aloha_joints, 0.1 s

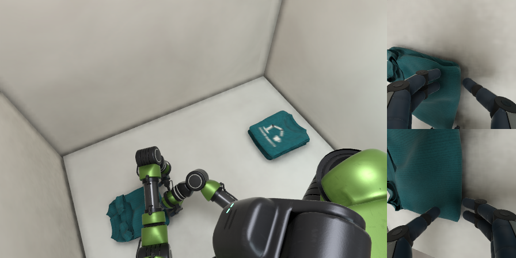R joints -26 -3 103 56 -72 113, 406 90 44, 0 38 -93, -1 -93 -38, 35, tips 0 -27 146, 12 25 146, -12 25 146. L joints -18 16 89 17 -99 112, 539 87 45, 0 38 -93, 0 -93 -38, 36, tips 0 27 145, 12 -26 146, -12 -26 146. Torso joints 636. Base. Camera 41 99 1107, 53 -23 -82, -44 -90 -4
[-0.320, 0.286, 1.545, 0.302, -1.725, 1.952, 0.28, 0.000, 0.027, 0.145, 0.012, -0.026, 0.146, -0.012, -0.026, 0.146, -0.462, -0.055, 1.804, 0.981, -1.252, 1.965, 0.28, 0.000, -0.027, 0.146, 0.012, 0.025, 0.146, -0.012, 0.025, 0.146, 0.636, 0.000, 0.000, 0.000]

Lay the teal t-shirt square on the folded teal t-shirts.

[-0.309, 0.276, 1.521, 0.302, -1.695, 1.931, 0.29, 0.000, 0.027, 0.146, 0.012, -0.026, 0.146, -0.012, -0.026, 0.146, -0.474, -0.050, 1.762, 0.987, -1.221, 1.939, 0.28, 0.000, -0.027, 0.146, 0.012, 0.026, 0.147, -0.012, 0.026, 0.146, 0.636, 0.000, 0.000, 0.000]
